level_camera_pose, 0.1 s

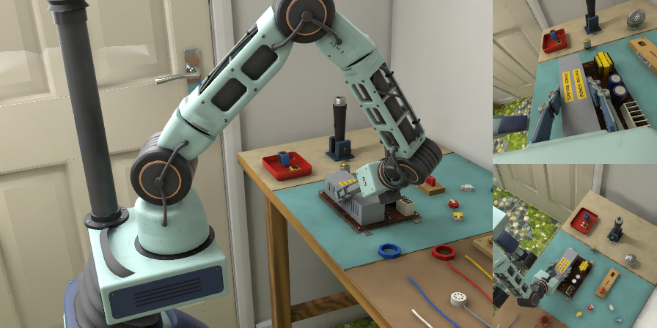R 205 606 1188, -27 59 76, 94 1 33, 55. Base. Camera 652, -3 40 92, 100 6 0
R551652547473559576594501533055 B500500500

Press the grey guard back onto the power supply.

R551654547473559576594501533045
